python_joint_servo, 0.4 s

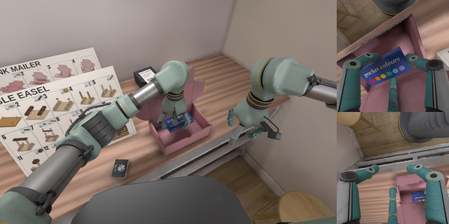R joints 72 63 -69 131 128 -122 37, 370 -292 950, 0 1 -100, 34 94 1, 70, tips 0 -43 146, 38 22 146, -38 21 146. L joints 64 -6 -63 74 109 -139 53, 495 -90 883, -1 0 -100, -36 93 1, 65, tips 0 40 146, 36 -20 146, -35 -20 147. Torso joints 374. Base. Head -8 49. Camera 104 -14 1405, 65 -9 -75, -14 -99 0
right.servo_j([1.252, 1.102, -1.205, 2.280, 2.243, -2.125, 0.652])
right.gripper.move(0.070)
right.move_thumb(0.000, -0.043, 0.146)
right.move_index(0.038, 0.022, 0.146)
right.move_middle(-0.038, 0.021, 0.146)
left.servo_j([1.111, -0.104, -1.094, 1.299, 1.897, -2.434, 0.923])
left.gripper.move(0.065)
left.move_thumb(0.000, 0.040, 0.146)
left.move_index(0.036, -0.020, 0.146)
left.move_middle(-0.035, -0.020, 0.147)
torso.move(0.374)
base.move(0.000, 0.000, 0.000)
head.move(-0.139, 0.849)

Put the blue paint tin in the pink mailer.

right.servo_j([1.253, 1.101, -1.205, 2.280, 2.243, -2.125, 0.654])
right.gripper.move(0.071)
right.move_index(0.037, 0.021, 0.146)
right.move_middle(-0.037, 0.021, 0.146)
left.servo_j([0.971, -0.166, -1.041, 1.144, 1.553, -2.240, 0.628])
left.gripper.move(0.050)
left.move_thumb(0.000, 0.027, 0.143)
left.move_index(0.019, -0.011, 0.142)
left.move_middle(-0.018, -0.010, 0.142)
